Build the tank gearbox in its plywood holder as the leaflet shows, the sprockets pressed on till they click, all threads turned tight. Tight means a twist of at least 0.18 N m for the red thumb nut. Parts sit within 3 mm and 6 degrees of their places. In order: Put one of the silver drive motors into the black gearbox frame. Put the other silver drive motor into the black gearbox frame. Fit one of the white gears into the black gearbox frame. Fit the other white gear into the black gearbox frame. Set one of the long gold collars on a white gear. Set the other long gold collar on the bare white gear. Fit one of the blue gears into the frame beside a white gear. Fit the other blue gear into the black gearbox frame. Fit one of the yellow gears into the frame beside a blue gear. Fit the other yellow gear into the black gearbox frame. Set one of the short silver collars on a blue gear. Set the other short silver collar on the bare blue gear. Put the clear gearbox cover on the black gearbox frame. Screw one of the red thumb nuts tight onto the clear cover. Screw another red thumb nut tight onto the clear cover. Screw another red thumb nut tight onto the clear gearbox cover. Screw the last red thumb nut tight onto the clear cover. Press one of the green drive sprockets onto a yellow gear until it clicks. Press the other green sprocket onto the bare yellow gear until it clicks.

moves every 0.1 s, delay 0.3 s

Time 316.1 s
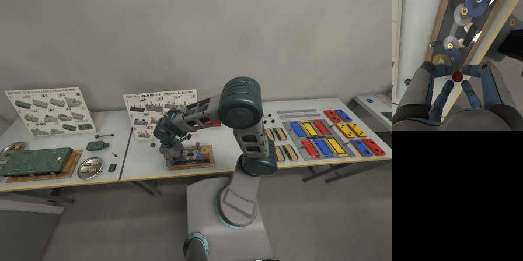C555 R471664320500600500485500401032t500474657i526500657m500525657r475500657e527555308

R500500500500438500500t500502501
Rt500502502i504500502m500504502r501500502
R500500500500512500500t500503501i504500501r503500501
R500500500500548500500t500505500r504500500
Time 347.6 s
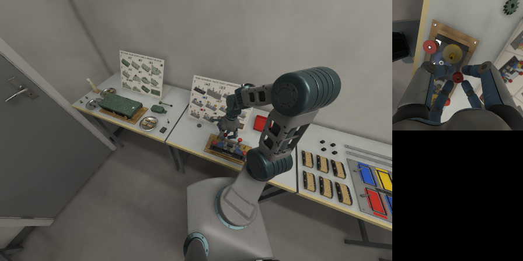C555 R545664359500600500553500585033t500474657i526500657m500526658r474500657e562548310

R501500500500438500500
R500500500500438500500
R499500500500438500500
R500500500500438500500
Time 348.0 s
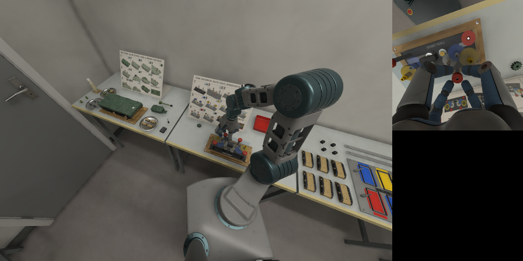C555 R545664359500600500467500594033t500474657i526500657m500526658r474500657e563549310

R501500500500438500500
R500500500500438500500
R500500500500438499500
R500500500500438499500
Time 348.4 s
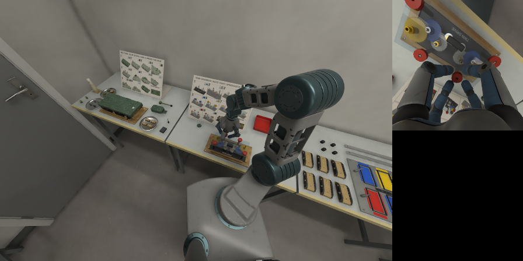C555 R545664359500600500406500533033t500474657i526500657m500526658r474500657e564549310

R500500500500438500500m500499500
R500499500500438500500t500503499i495500499m500494498r504500499
R500499500500438500500t500504500i496500500m500495500r504500500
R500500500500438500500t500504500i496500500m500495500
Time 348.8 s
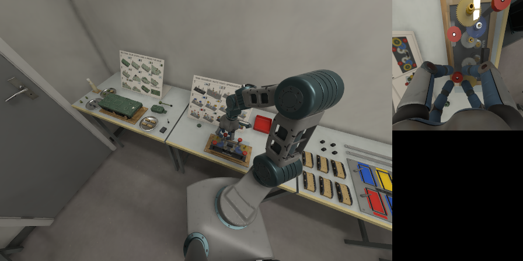C555 R545664359500600500415500447033t500474657i526500657m500526658r474500657e564549310

R500500500500446500500t500504501i497500501m500497501r503500501
R500500500500487500500t500504500i496500500m500496500r504500500
R500500500500533500500t500505500i495500500m500495500r504500500e502502499
R500501500500557500500t500500499i499500500m500499500r505500500
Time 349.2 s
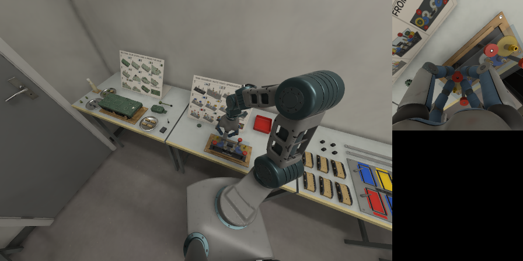C555 R545664359500600500488500401024t500478657i522500657m500521657r478500657e564550310

R500500500500562500500t500502499i497500498m500497498r502500499
R500501500500563500500t500505497i493500496m500492496r507500497
R500501500500563500500t500509496i488500494m500488494r511500494
R500500500500562500500t500509496i487500494m500487494r511500494
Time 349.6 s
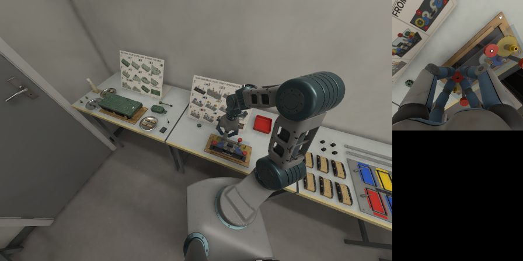C555 R545664359500600500447500415022t500479658i520500658m500520658r480500658e564550310

R500500500500562500500r511500494
R500500499500562500500
R500500499500562500500
R500500500500563500500
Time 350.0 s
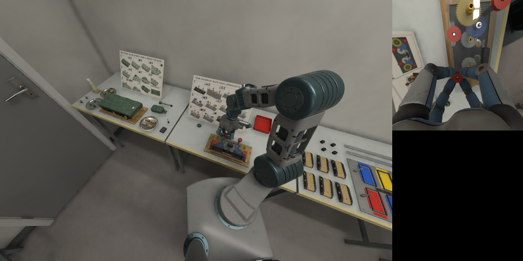C555 R545664359500600500401500489019t500481657i519500657m500519657r481500657e564549310

R500500500500563500500
R500500500500562500500e500501501
R500500500500562500500
R500500500500562500500
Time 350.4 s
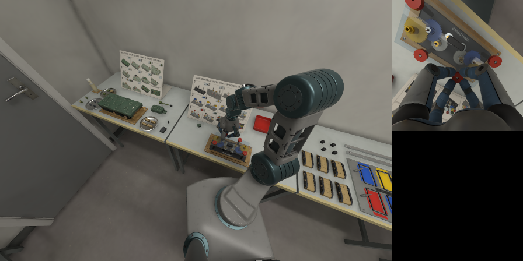C555 R545664359500600500430500571019t500481657i519500657m500519657r481500657e563549310

R499500500500562500500
R499500500500562500500
R500500500500562501500
R500500500500562500500
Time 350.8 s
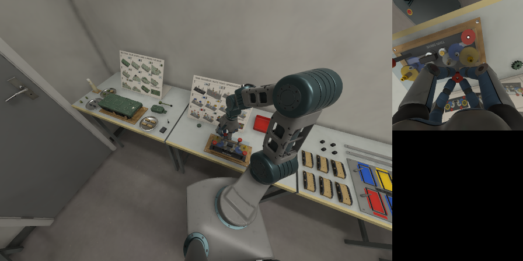C555 R545664359501600500512500599019t500481657i519500657m500519657r481500657e562548310

R500500500500563500500
R500500500500563500500e499499500
R500500500500562500500
R500500500500562500500
